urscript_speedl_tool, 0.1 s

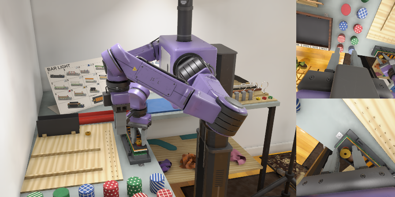R -43 620 1125, 0 100 0, -92 0 39, 35. L -88 407 826, 0 100 0, -24 0 97, 32. Base. Camera 1540, 0 36 93, 100 1 0

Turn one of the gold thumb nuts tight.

speedl(in_tool([-0.004, 0.001, 0.000, 0.01, 0.00, -1.91]), a=5) # right
rq_move(159) # right
speedl(in_tool([0.000, 0.000, 0.000, 0.00, 0.00, 0.00]), a=5) # left
rq_move(168) # left
set_base([0.000, 0.000, 0.00])
